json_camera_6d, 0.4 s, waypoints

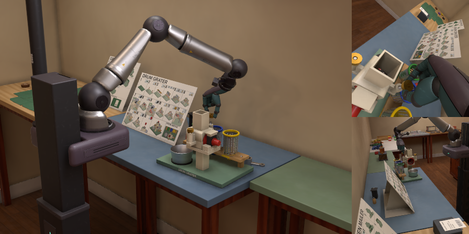R 146 -13 1994, 0 94 33, -73 -22 65, 11, tips 15 27 124, 15 62 126, 7 45 63, -10 43 56, -22 42 51. Base. Camera 1759, 0 -95 -32
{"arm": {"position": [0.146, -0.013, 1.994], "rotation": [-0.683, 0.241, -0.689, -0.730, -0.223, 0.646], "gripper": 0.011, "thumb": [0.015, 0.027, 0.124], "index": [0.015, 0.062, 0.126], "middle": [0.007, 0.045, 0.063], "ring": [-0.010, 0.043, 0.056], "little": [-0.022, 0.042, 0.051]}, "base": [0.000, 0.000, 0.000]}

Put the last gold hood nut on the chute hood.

{"arm": {"position": [0.146, -0.009, 1.996], "rotation": [-0.683, 0.242, -0.689, -0.731, -0.221, 0.646], "gripper": 0.000, "thumb": [0.016, 0.043, 0.120], "index": [0.018, 0.047, 0.121], "middle": [0.007, 0.045, 0.063], "ring": [-0.010, 0.044, 0.055], "little": [-0.021, 0.041, 0.051]}, "base": [0.000, 0.000, 0.000]}
